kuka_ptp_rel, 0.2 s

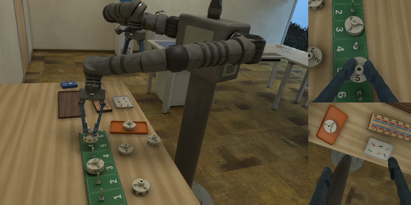R joints 95 50 -77 135 -119 124 -148, 347 -176 280, 0 0 -100, 20 -98 0, 124. L joints 87 -5 -110 53 -140 106 88, 664 33 97, 26 43 -87, 86 -51 0, 18. Camera 996 793 637, -58 -69 -44, -79 60 11

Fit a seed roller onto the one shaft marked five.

L: PTP_REL {A1 -1.02, A2 -0.31, A3 -0.12, A4 -0.87, A5 -0.28, A6 -0.80, A7 0.31}
L: GRIP(0.5)
